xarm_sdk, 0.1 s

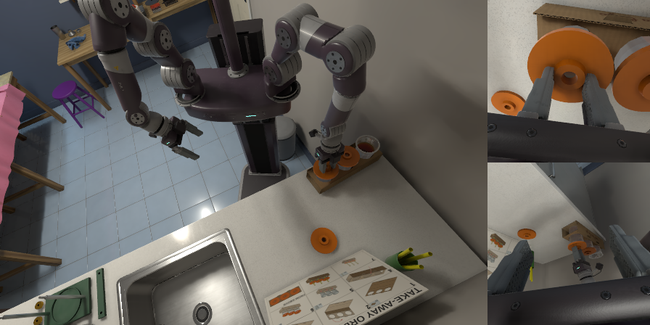R 286 -120 346, -5 53 -84, -100 -8 1, 94. L 255 364 135, 15 4 -99, -50 86 -4, 37. Base. Camera 723 231 998, -48 -22 -85, -12 98 -18
right.set_servo_cartesian([286.4, -119.7, 346.2, 179.5, 32.4, -85.4])
right.set_gripper_position(849)
left.set_servo_cartesian([255.4, 364.5, 134.6, -177.4, 8.6, -149.4])
left.set_gripper_position(333)
base.move(0.0, 0.0, 0.0)

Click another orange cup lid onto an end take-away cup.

right.set_servo_cartesian([288.4, -116.8, 346.4, 179.4, 32.3, -85.5])
left.set_servo_cartesian([255.8, 364.6, 136.2, -177.1, 8.2, -149.3])
left.set_gripper_position(248)
base.move(0.0, -0.1, 0.0)
